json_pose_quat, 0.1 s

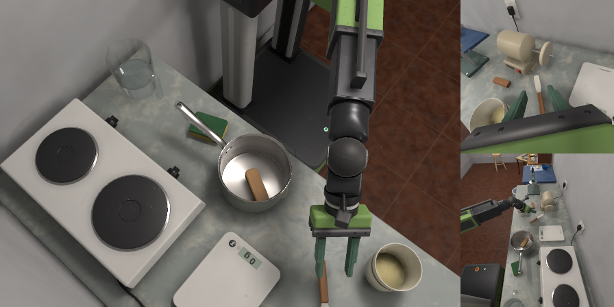R 488 -690 975, 44 -52 -73, -76 -65 0, 50. Camera 397 -909 1852, -25 30 -92, 77 64 -1
{"arm": {"position": [0.488, -0.690, 0.975], "rotation": [0.154, 0.844, -0.391, 0.333], "gripper": 0.050}}

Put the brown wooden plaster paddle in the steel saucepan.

{"arm": {"position": [0.496, -0.691, 0.975], "rotation": [0.156, 0.841, -0.395, 0.334]}}
